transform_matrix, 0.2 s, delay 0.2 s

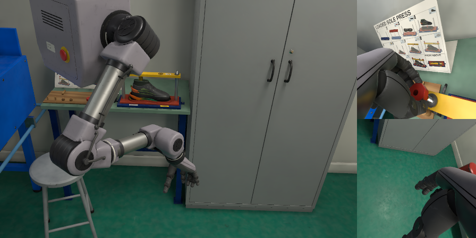R 143 -299 883, -28 -9 -96, 96 6 -29, 96, tips 15 -12 123, 26 105 124, 5 106 125, -16 106 122, -40 102 103. L 510 508 1021, 1 0 -100, -3 -100 0, 28, tips 15 -26 124, 22 -68 125, 5 -70 125, -12 -43 55, -28 -40 51. Base. Camera -503 -903 1691, 63 59 -51, 70 -71 4
right matrix: -0.081 0.956 -0.282 0.143 0.994 0.058 -0.089 -0.299 -0.069 -0.287 -0.955 0.883; gripper: 0.096; thumb: 0.015 -0.012 0.123; index: 0.026 0.105 0.124; middle: 0.005 0.106 0.125; ring: -0.016 0.106 0.122; little: -0.040 0.102 0.103
left matrix: 1.000 -0.027 0.007 0.510 -0.027 -1.000 -0.003 0.508 0.007 0.003 -1.000 1.021; gripper: 0.028; thumb: 0.015 -0.026 0.124; index: 0.022 -0.068 0.125; middle: 0.005 -0.070 0.125; ring: -0.012 -0.043 0.055; little: -0.028 -0.040 0.051
base: 0.000 0.000 0.000

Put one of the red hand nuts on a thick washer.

right matrix: -0.081 0.956 -0.282 0.143 0.994 0.059 -0.088 -0.299 -0.067 -0.288 -0.955 0.883
left matrix: 1.000 -0.018 0.007 0.514 -0.018 -1.000 -0.003 0.504 0.007 0.003 -1.000 1.019; gripper: 0.013; thumb: 0.018 -0.048 0.117; index: 0.021 -0.058 0.122; middle: 0.005 -0.059 0.121; ring: -0.012 -0.042 0.056; little: -0.027 -0.040 0.051
